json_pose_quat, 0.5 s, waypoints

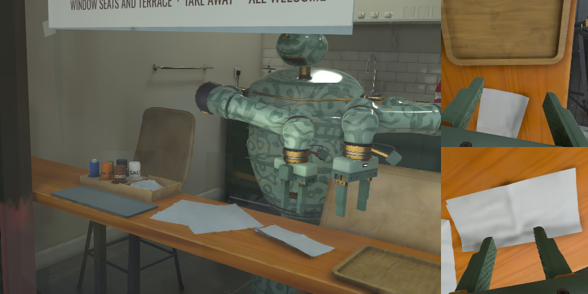R 499 74 98, -1 -1 -100, 47 88 -1, 45. L 583 231 141, 1 -1 -100, 88 -48 1, 70. Base. Camera 1668 348 474, -91 -38 -19, -39 92 4
{"right": {"position": [0.499, 0.074, 0.098], "rotation": [0.006, -0.241, -0.971, 0.004], "gripper": 0.045}, "left": {"position": [0.583, 0.231, 0.141], "rotation": [0.005, 0.859, 0.512, 0.000], "gripper": 0.070}, "base": [0.000, 0.000, 0.000]}

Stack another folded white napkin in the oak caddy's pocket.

{"right": {"position": [0.504, 0.071, 0.014], "rotation": [0.006, -0.240, -0.971, 0.005]}}
